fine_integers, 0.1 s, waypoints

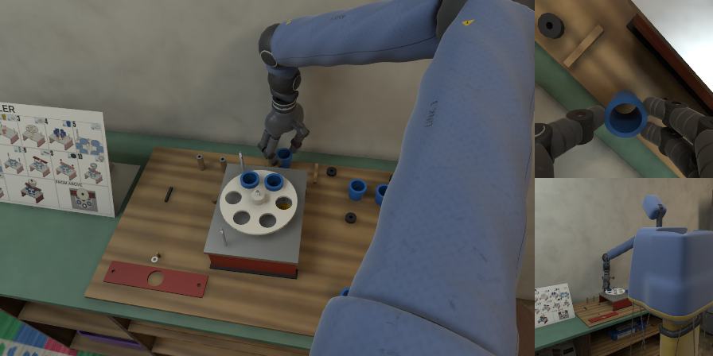R 868 -202 81, 0 0 -100, -57 82 0, 38, tips 0 -31 176, 15 30 178, -15 29 177. Camera 141 -215 907, 61 6 -79, 4 -100 -4
86789,-20203,8098,-9388,29959,28,3762,0,-3057,17592,1517,2965,17773,-1517,2945,17748

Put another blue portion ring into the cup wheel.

86731,-20156,9886,-9397,29966,47,2223,0,-1889,17258,1517,1876,17486,-1517,2051,17544
